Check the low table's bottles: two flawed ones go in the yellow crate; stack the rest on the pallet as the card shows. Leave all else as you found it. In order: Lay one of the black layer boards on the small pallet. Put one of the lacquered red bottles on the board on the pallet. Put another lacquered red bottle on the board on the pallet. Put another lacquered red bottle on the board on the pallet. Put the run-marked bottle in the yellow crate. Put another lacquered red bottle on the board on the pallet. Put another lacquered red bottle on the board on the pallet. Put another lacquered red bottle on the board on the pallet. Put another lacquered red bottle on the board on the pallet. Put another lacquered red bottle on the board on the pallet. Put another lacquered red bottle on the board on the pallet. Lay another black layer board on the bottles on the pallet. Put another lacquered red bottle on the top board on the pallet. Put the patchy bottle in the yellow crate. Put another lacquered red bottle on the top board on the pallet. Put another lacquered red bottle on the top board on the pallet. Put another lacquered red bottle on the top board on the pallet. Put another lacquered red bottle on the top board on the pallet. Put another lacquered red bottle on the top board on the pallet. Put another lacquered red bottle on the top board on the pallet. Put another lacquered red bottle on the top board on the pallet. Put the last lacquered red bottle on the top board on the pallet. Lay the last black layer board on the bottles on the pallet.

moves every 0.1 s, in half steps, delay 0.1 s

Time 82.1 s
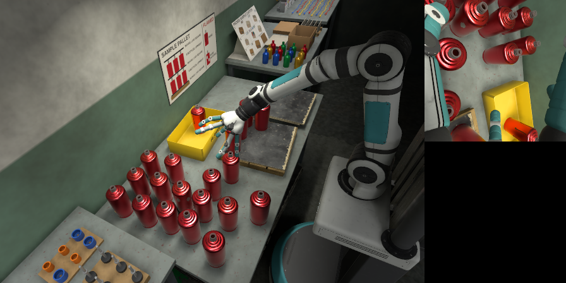C543 R480680445428567483478500598158t500413647i612464630m551570647r449570647l387463629e593580406

R409520532501500498500
R407520531501500498500
R409520532501502498500
R410520530501502498500
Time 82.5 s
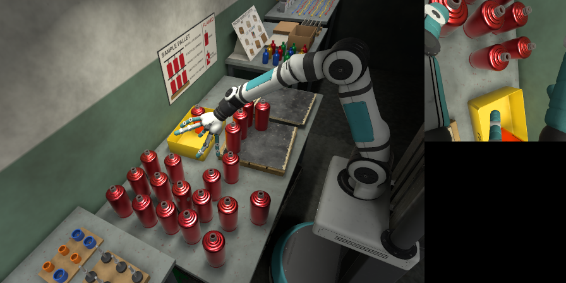C543 R459685451430569484478500598158t500413647i612464630m551570647r449570647l387463629e577588415

R410520530501502498500
R412518530501500498500
R428514523
R452508517502502501500
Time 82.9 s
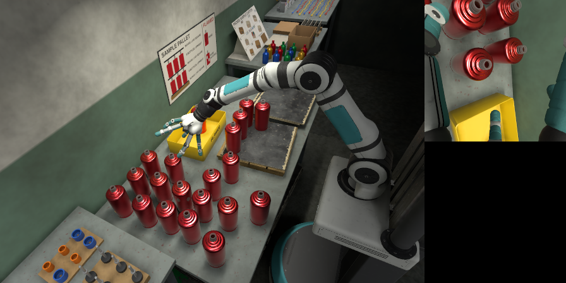C543 R441690457431571484478501597158t500413647i612464630m551570647r449570647l387463629e563600421

R477502509502502501500
hold
hold
hold
